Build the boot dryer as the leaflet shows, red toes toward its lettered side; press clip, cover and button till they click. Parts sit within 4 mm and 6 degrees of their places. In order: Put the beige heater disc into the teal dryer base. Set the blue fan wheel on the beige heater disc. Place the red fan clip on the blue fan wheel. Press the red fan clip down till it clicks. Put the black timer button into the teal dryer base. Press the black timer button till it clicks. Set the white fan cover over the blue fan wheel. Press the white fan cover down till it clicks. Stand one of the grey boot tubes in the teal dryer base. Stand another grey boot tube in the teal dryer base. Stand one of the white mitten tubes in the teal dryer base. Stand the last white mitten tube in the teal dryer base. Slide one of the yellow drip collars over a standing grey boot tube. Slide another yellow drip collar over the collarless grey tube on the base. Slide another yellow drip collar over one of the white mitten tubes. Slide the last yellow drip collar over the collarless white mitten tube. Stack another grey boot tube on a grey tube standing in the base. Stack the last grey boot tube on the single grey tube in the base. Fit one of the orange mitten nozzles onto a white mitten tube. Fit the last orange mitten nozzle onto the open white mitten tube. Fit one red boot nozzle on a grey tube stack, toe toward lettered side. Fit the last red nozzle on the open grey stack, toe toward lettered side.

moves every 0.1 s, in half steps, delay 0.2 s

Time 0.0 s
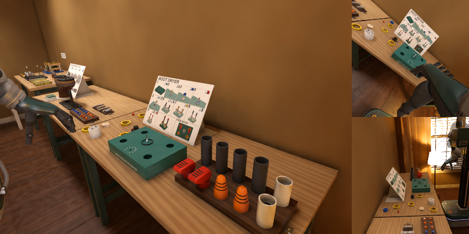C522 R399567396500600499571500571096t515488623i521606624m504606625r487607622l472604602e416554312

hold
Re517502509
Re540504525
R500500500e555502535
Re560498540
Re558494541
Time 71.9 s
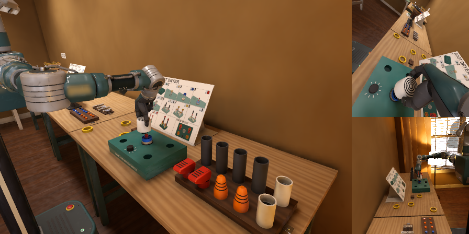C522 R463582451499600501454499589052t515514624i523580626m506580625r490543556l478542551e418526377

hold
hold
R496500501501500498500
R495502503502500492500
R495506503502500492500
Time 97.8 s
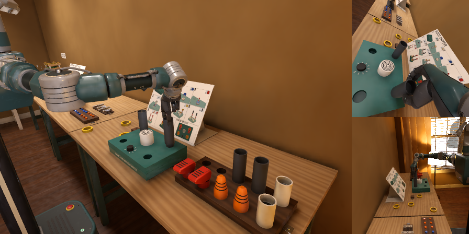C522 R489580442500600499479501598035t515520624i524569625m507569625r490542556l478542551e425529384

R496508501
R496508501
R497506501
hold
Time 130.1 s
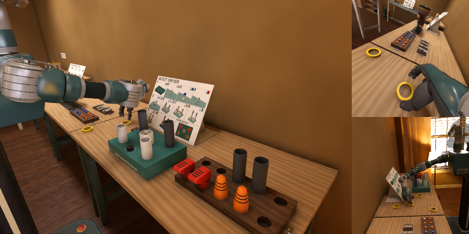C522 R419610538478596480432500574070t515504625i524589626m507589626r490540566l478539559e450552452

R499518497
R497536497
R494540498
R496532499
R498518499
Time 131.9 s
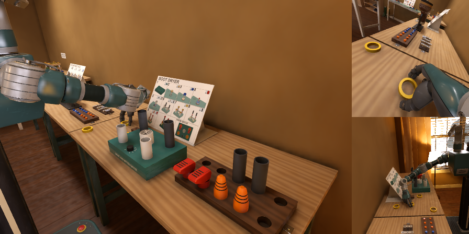C522 R419619538478596480432500574070t515504625i524589626m507589625r490540566l478539559e447556452

R496502499t500504500i500496500m500495500
Rt500504500i500496500m500495500
Rt500504500i500495500m500495500
Rt500504500i500495500m500495500
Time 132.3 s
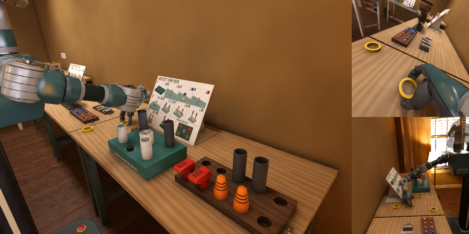C522 R419619538478596480432500574059t515509625i524583626m507582625r490540566l478539559e447556452

R499498497t500499500i500495500m500499500
R501484496t500504500i500499500m500498500
R505464491501502498500t500512499i499497499m500496499r500500498l501500498
R512444475500504500500t501519498i499494499m499492498r500500497e541470471
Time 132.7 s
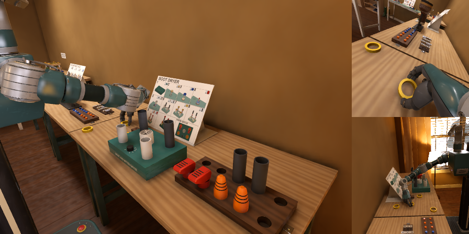C522 R419618538478596480432500574055t515509625i524579626m507580626r490540566l478539559e447556452

R524436457500506500500t501518498i499492499r500500497l501500497
R536434440500508500500t501518498i499490499m500489498r500500497
R544434428499508502500r500500497l500500498
R548436421497508501500m500490498r500500497l500500498
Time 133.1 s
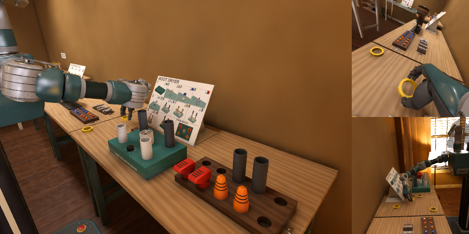C522 R423607531478596481435500576052t515512624i524579625m506579625r490540563l479539557e456551445

R548436421497510501500t501519497r500500497l500501498e550466415
R546438422499510502500e542466413
R546438422500508500500r500501498l500501498e534470414
R546438422498508499500e527470416
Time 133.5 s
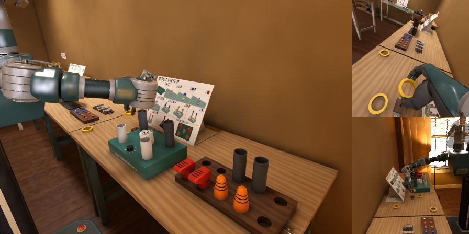C522 R434593515476596483441500581051t515512624i524578625m506579625r490540559l479540554e468545427

R546438422497510501500e522466419
R546438422497510501500r499501498l500501498
R548440423497508501500
R547444425499508502500
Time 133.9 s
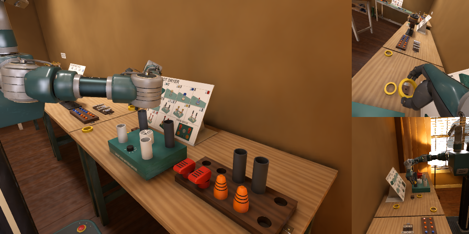C522 R446578495475595484448500585051t515512624i524578625m506579625r490541557l478541552e476536403

R544454428500508500500r500502499
R536480440498508499500
R525508455497506501500
R514526477
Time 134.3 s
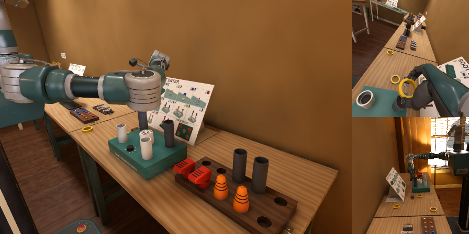C522 R455569481474595486452500588051t515512624i524578625m506579625r490542556l478542551e476533390

R502528492e498502487
R498518499e499500496
hold
hold
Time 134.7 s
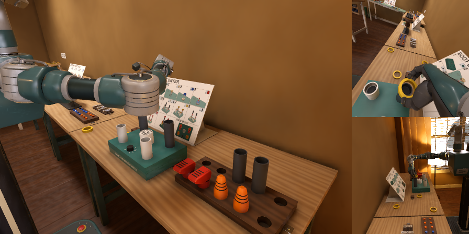C522 R457574477472595486454500589051t515512624i524578625m506579625r490543555l478542551e475533383

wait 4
R495498503
hold
R497500501t500519498
R498500499
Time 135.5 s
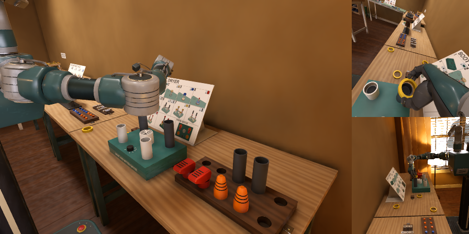C522 R457574477472595486454500589051t515512624i524578625m506579625r490543555l478542551e475534383

R498500499501500498500
R494502500504500495500
R492504499505500491500
R494506500
R496508501
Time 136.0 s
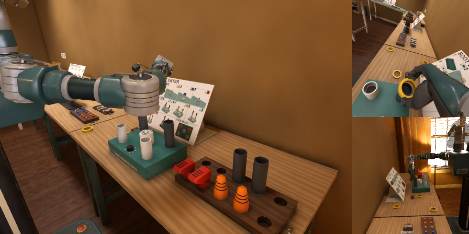C522 R457574477474596487454500589051t515512625i524578625m506579625r490543555l478542551e475534383

R497510501
R498512499
R498510499
R496512499
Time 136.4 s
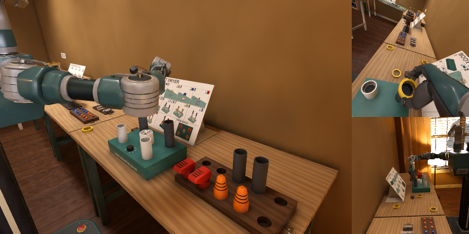C522 R457576477476596488454500589051t515512625i524578625m506579625r490543555l478542551e475534382

R496510501
R497510501
hold
hold
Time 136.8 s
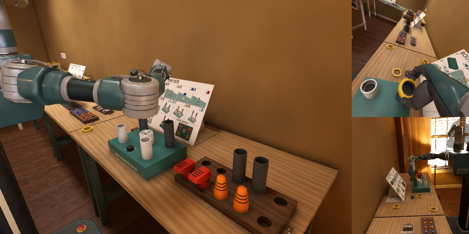C522 R457578477476596488454500589051t515512625i524578625m506579625r490543555l478542551e475535382

hold
R496510499
R498522499499500502500
R500536500498500506500
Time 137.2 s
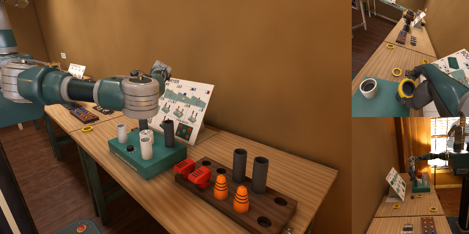C522 R457579477476596488454500589051t515512625i524578625m506579625r490543555l478542551e475536382

R499544502498500508500
R499550502495500509500
R499550502496500507500
R497548501496500507500e498516508
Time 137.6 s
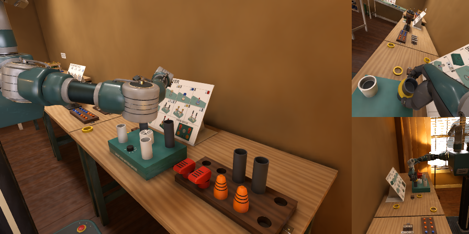C522 R457587477473595487454499589051t515512625i524578625m506579625r490543555l478542551e474539383

R498546499496500507500
R500538500496500505500
R498532499499500504500
R497524501499500504500
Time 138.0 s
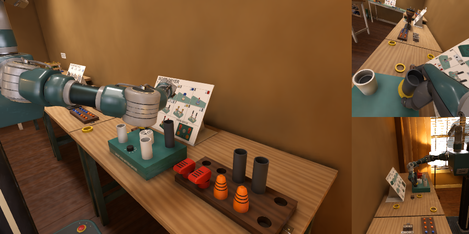C522 R457597477467593483454500589051t515512625i524578625m506579625r490543555l478542551e474543386

R497518501
hold
R498502499
R498500499
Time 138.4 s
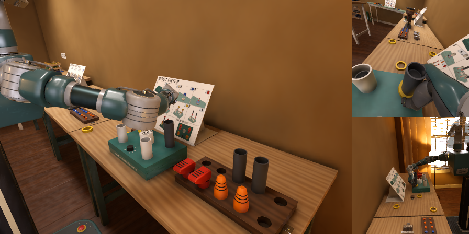C522 R457603478464592482454500589051t515512625i524578625m506579625r490543555l478542551e473546387

hold
Rt500514498i499494499m500493498
R498504499t500505500i500498500m500498500
R498506499t500499500i500501500m500501500
Rt500499500i500501500m500501500
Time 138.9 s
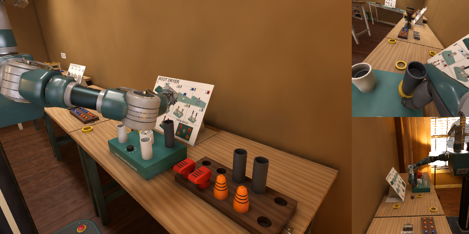C522 R457603477465592482454500589052t515512624i524578625m506579625r490543555l478542551e473546387

R497498501t500499500i500502500m500502500
R497482501t500498500i500503500m500503501
R497462501t500495500i500507500m500507501r500499501l500499501
R496436499t500494500i500509500m500508500r500499502
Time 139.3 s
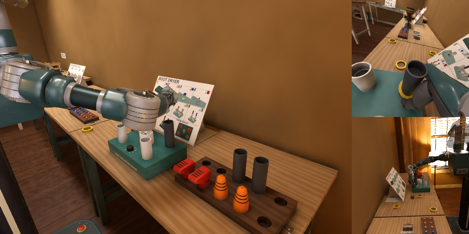C522 R457603477465592482454500589056t515509625i524580626m506581625r490543555l478542551e473547387

R496416499t500496500i500506500r500499505l500499504e508464496
R497400501r500499504l501498505e508454494
R495394503r500499506l501499506
R481400508r500499505
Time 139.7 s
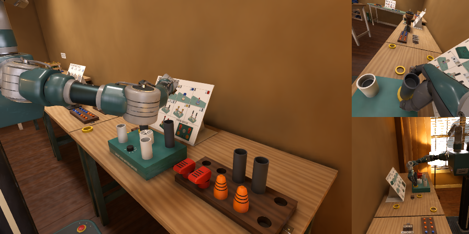C522 R457588477465592482454499589070t515504625i524589626m506589625r490542559l478540554e474542386

R459418516500496500500t500501500r500499504
R431462531501494498500r500500502l500500502
R413506544501494496500e503500543
R405532549501492498500r500500501e501512549
